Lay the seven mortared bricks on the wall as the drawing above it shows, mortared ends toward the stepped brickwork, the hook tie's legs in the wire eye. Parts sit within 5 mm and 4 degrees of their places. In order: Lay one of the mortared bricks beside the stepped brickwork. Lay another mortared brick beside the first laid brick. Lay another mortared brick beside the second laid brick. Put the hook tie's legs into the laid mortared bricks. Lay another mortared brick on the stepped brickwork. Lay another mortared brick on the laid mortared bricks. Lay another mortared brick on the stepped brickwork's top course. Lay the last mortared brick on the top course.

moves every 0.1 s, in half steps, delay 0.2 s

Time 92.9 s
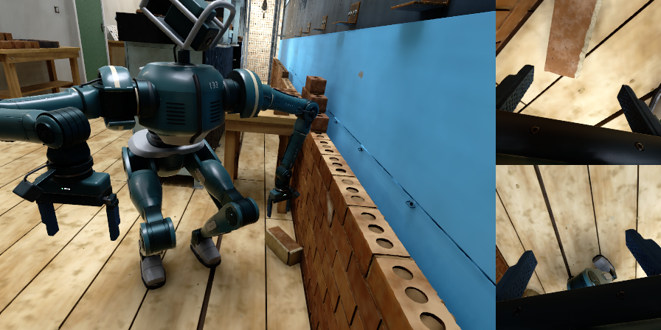C524 R426596365500600500400500503110e358550394 L554696547499600500415499447104e568568552

L508530512500504500500e493524495
L503514508
hold
hold
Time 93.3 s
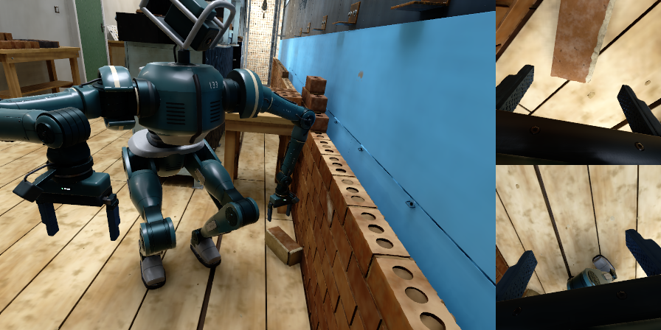C524 R426596365500600500400500503110e358550394 L555703550500600500414500450104e566574551

hold
L503514497
L505530493
L507544488
L509552489
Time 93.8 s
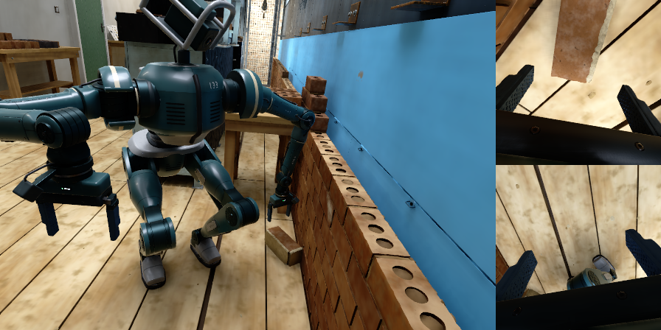C524 R426596365500600500400500503110e358550394 L555705550500600500414500450104e566577550

L512564488
L512570486
L510572487
L508568492
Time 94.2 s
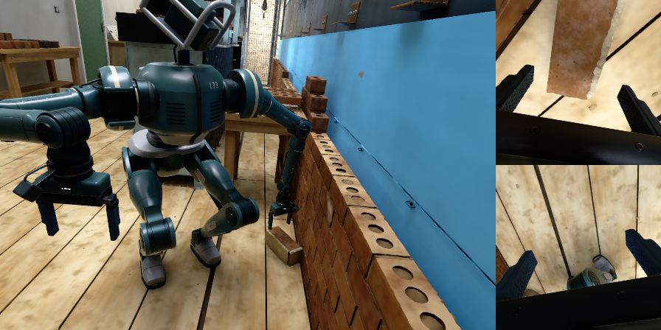C524 R426596365500600500400500503110e358550394 L558717547500600500414500450104e560590546

L503558497
L500548500
L500536500
L499524502
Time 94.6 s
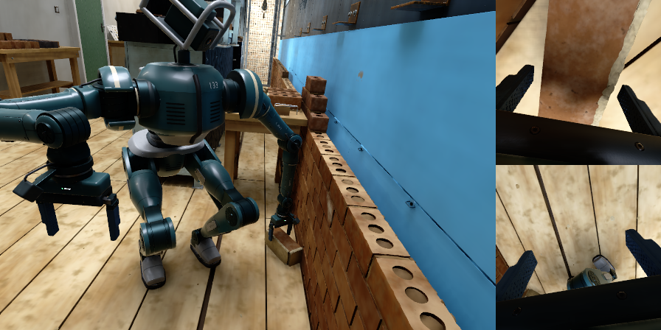C524 R426596365500600500400500503110e358550394 L559731546499600500414499450104e550603542

L499512502
hold
hold
L502500501500500500462
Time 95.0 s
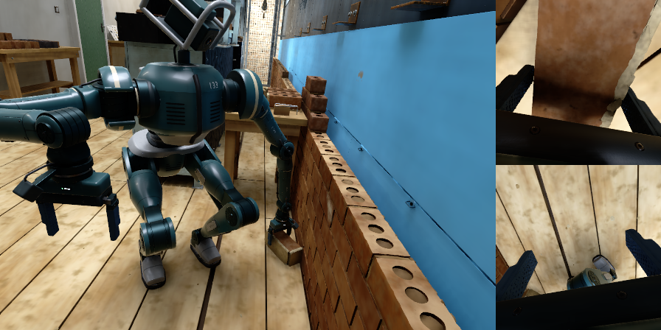C524 R426596365500600500400500503110e358550394 L559736546500600500414500450104e546607540

hold
hold
hold
hold
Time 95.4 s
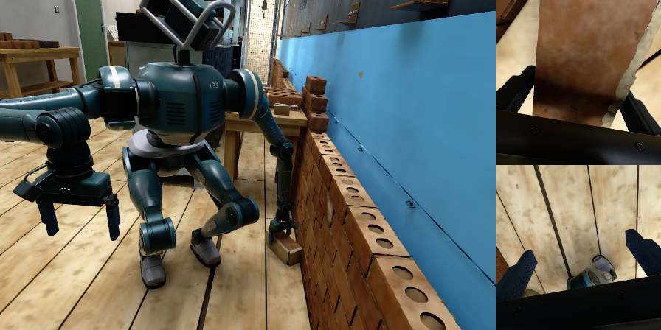C524 R426596365500600500400500503110e358550394 L559736546500600500414500450088e546607540

hold
hold
hold
L497500497502500494500
L496498494506500492500
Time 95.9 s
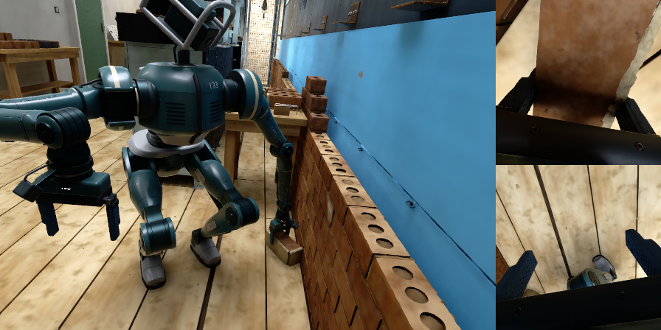C524 R426596365500600500400500503110e358550394 L559736546500600500414500450081e546607540

L493496491508500486500
L492494488510500482500
L490492487509500478500
L489492485510500476500e510502470
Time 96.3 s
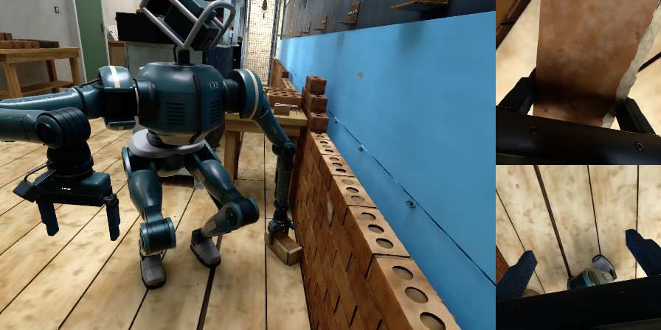C524 R426596365500600500400500503110e358550394 L558735546509599506414511450081e550606538

L487492484512500477500e503508467
L487494484512500477500e495512474
L487494484512502477500
L488496482511502479500
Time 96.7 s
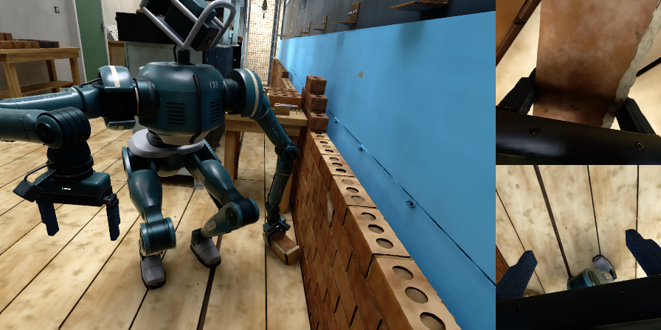C524 R426596365500600500400500503110e358550394 L555733545527595516418531451081e550607532

L490496483510502482500
L490498483506502485500
L492498484505502489500
L494498484503502493513
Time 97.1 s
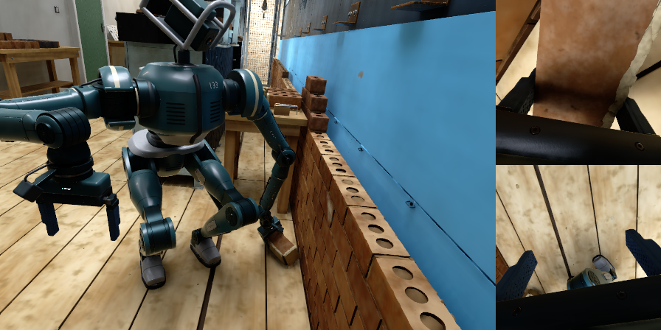C524 R426596365500600500400500503110e358550394 L553732544540588524424547455081e546611529

L494500484
L492502484497502501525
L488502482495502507500
L484504487494502510523
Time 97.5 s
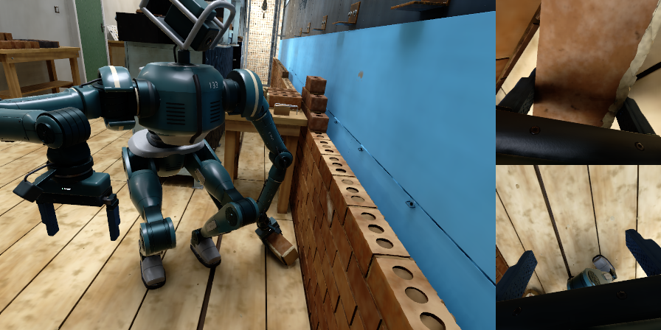C524 R426596365500600500400500503110e358550394 L552732542544586526426551456087e544613528

L485502489494502510500
L482502490495502511500
L480502490496502509500
L478502486494500510500
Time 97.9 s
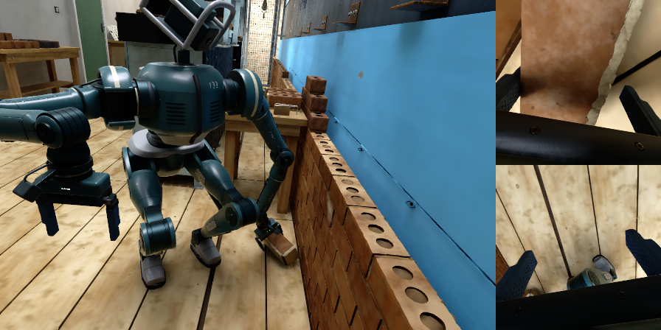C524 R426596365500600500400500503110e358550394 L550733540539589523423545455110e546611529

L474502485493500512500
L472504484493500512500
L472504484492500514500
L470504483491500516500e510492496
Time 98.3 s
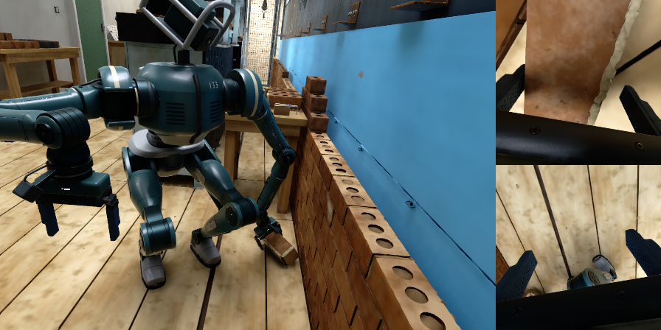C524 R426596365501600500400501503110e358550394 L548731539536591521422541454110e548609530

L468502483490500518500
L466500482490500520500
L473492482489500521500
L489478485489500521500
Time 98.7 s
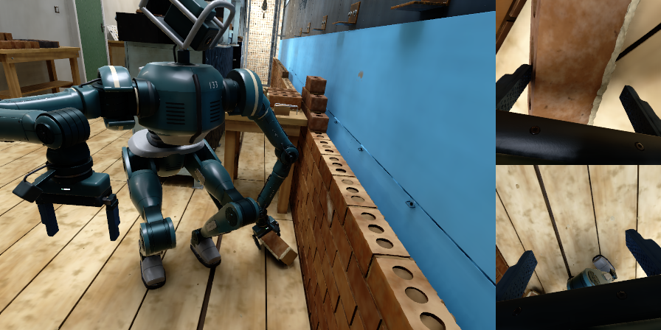C524 R426596365500600500400500503110e358550394 L543729537529594517419533452110e551607530

L503470488490500520500
L505466487488500519500
L508472486487500521500
L507480488489500521494
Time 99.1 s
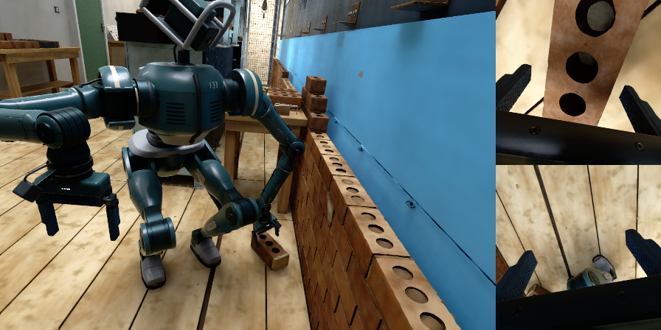C524 R426596365500600500400500503110e358550394 L542724533515598509415518450110e558599533

L506492490490500520500
L507498494491500516500
L504500500494500508500
hold
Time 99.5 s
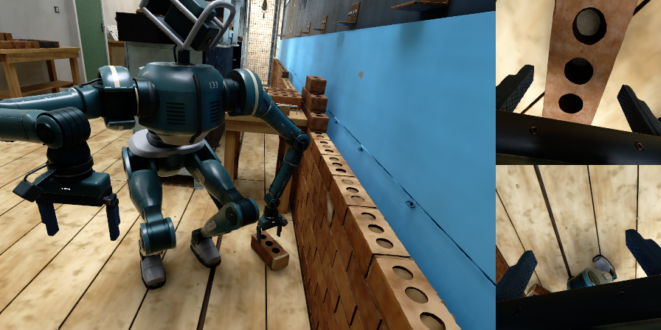C524 R426596365500600500400500503110e358550394 L543721531501600501414501449104e562594536

hold
hold
L502508496
L503518493
L506524492500498500500
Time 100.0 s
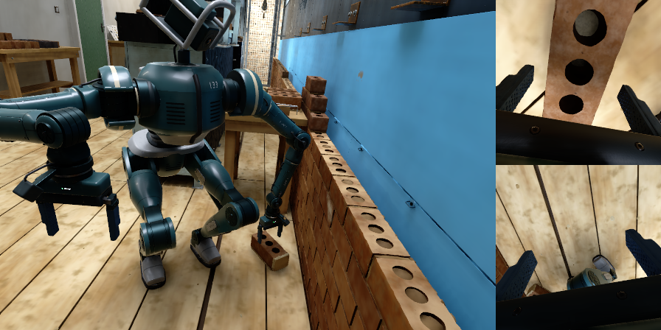C524 R426596365500600500400500503110e358550394 L544721531500600500414500449104e561595536

L506528492
L502534494
L499538497
L500538500
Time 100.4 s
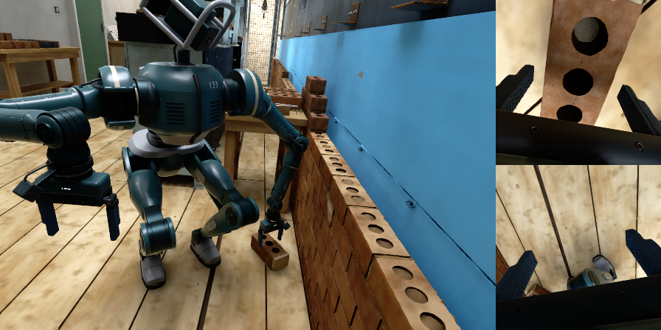C524 R426596365500600500400500503110e358550394 L545727529500600500414500448104e558600533

L500534500
L500526500
L500516500
L500508500
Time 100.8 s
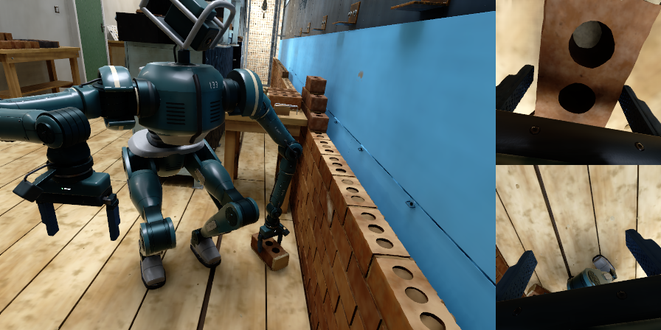C524 R426596365500600500400500503110e358550394 L545735529500600500414500449104e552606531

hold
hold
L500500500500500500467
hold
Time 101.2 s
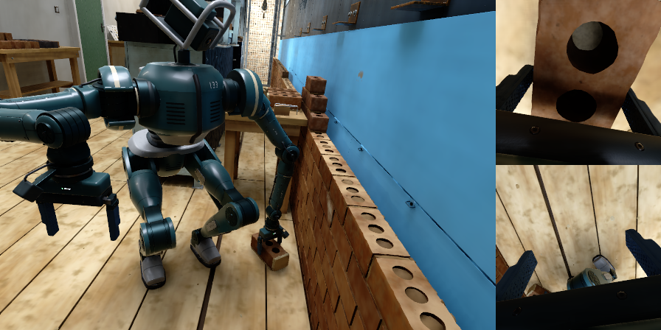C524 R426596365500600500400500503110e358550394 L545736529500600500414500448104e551607531

hold
hold
hold
hold
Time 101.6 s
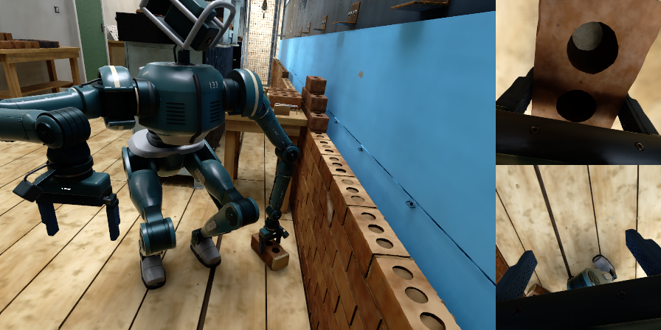C524 R426596365500600500400500503110e358550394 L545736529500600500414500448085e551607531

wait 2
L500502500
L500508500
L500512500
L498516499
L500522500
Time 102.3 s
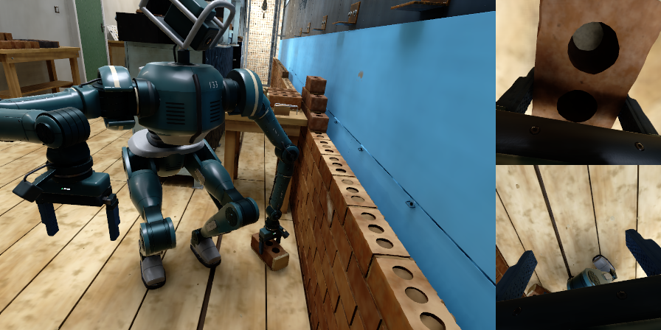C524 R426596365501600500400501503110e358550394 L545736529500600500414500448085e550607531

L498524499
L498522499
hold
hold
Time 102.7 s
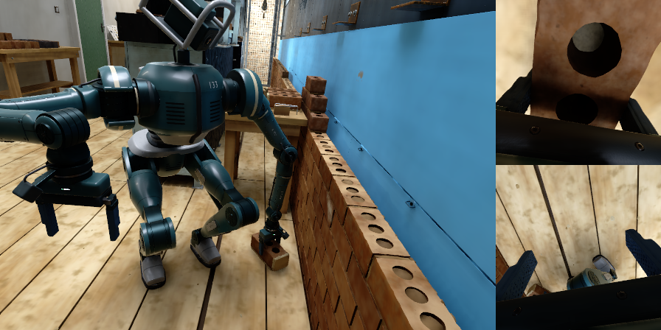C524 R426596365501600500400501503110e358550394 L545738529500600499414500448085e549609530

hold
L500506500
L500500500
L500496500
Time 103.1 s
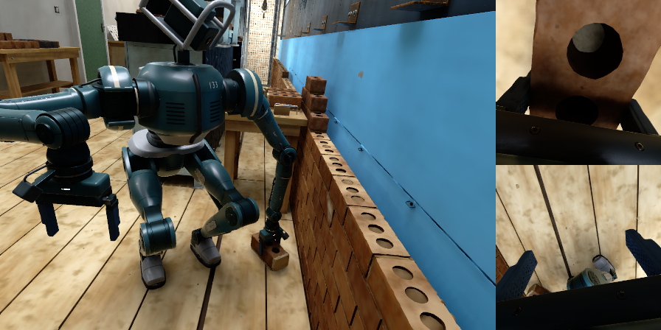C524 R426596365500600500400500503110e358550394 L545738529500600500414500448085e548609530

L500490500
L500484500
L500478500
L504474502
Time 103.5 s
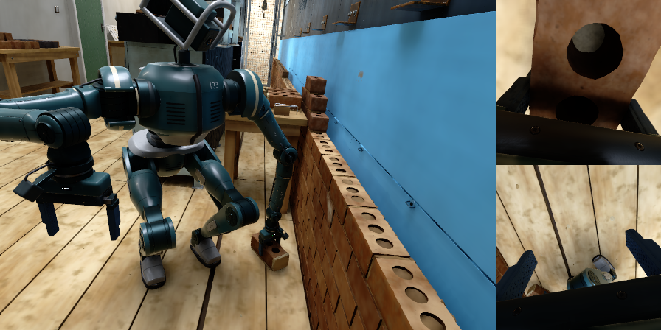C524 R426596365500600500400500503110e358550394 L544738529500600500414500448085e549609530

L506472502
L504472502
L504474502
L504476502e522480498
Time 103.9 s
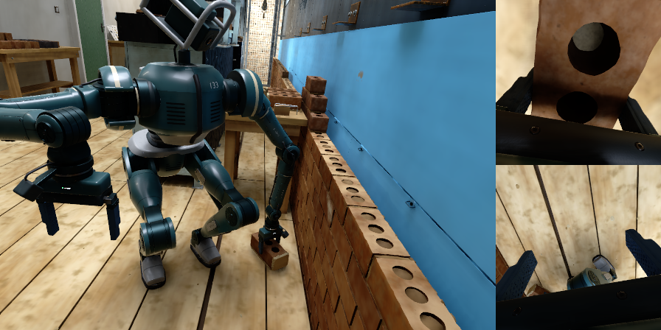C524 R426596365500600500400500503110e358550394 L544735529500600500414500449085e552606531

L502480501e520484498
Le514488502
hold
L499486502
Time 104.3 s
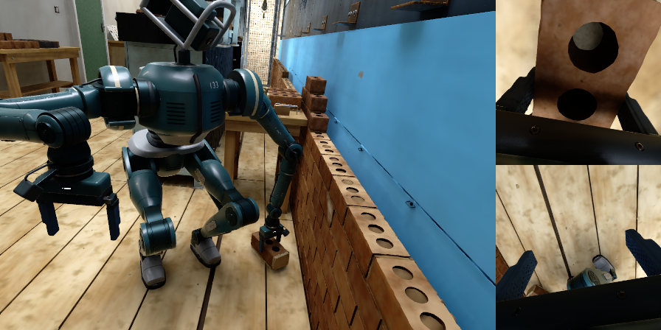C524 R426596365500600500400500503110e358550394 L545734529500600500414500448085e554604531

hold
hold
hold
hold
